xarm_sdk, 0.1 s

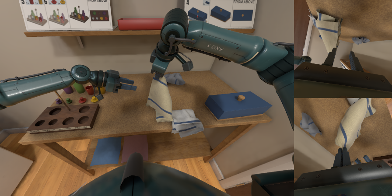R 504 -96 261, 47 5 -88, -78 48 -39, 3. L 518 22 208, 22 -88 -42, 97 24 1, 42. Base. Head -6 41. Camera 113 -8 476, 75 -7 -66, -10 -100 0
right.set_servo_cartesian([503.7, -96.4, 261.3, -155.9, 15.3, -114.8])
right.set_gripper_position(22)
left.set_servo_cartesian([518.0, 22.2, 207.9, 178.4, 65.0, 102.2])
left.set_gripper_position(323)
base.move(0.0, 0.0, 0.0)
head.move(-5.7, 41.4)

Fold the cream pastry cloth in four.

right.set_servo_cartesian([507.5, -97.6, 260.2, -155.2, 15.4, -115.4])
right.set_gripper_position(40)
left.set_servo_cartesian([518.6, 20.1, 207.8, 178.5, 65.3, 103.3])
base.move(-0.2, 0.0, 0.0)
head.move(-5.5, 41.4)
